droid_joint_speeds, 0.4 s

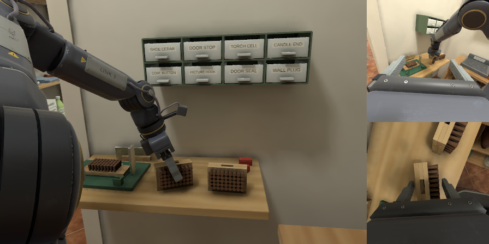R joints -33 78 -72 86 43 42 45, 556 -311 54, 9 -35 -93, -97 -25 0, 68. L joints 12 16 -13 143 96 70 16, 377 107 285, 57 -82 -7, -82 -57 8, 110. Torso joints 526. Camera -137 -355 395, 96 2 -29, 1 -100 -4

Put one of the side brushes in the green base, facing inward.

[0.00, 0.00, 0.00, 0.00, 0.00, 0.00, 0.00, 0.68, 0.00, 0.00, 0.00, 0.00, 0.00, 0.00, 0.00, 0.00, 0.000]
